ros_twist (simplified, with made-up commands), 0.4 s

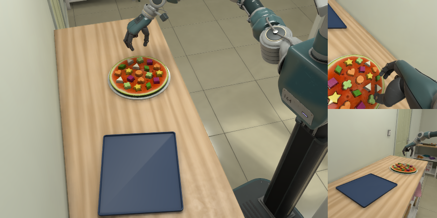R 342 -667 146, 1 1 -100, 100 -7 1, 46, tips 15 16 125, 24 77 125, 6 77 125, -10 41 66, -21 39 59. Base. Camera 803 465 1067, -31 -60 -74, -89 46 0

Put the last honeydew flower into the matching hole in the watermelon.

finished: true
